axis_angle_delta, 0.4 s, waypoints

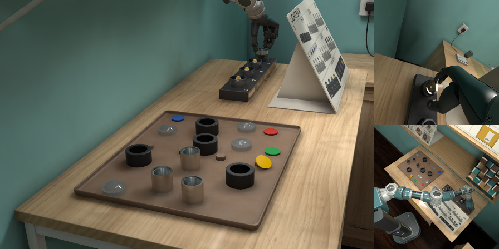R -272 -755 91, 0 1 -100, -100 10 0, 53, tips 15 13 125, 23 81 125, 6 82 126, -10 40 65, -22 40 58. Base. Camera 1167 64 494, -71 -58 -39, -62 78 -3

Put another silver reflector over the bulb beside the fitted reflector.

position: 15.9 4.0 1.0; rotation: -0.02 0.00 1.00 24.9; gripper: 5.3; thumb: 0.0 0.0 0.0; index: 0.0 0.0 0.0; middle: 0.0 -0.1 0.0; ring: 0.0 0.0 0.1; little: 0.0 -0.1 0.1
base: 0.0 0.0 0.0
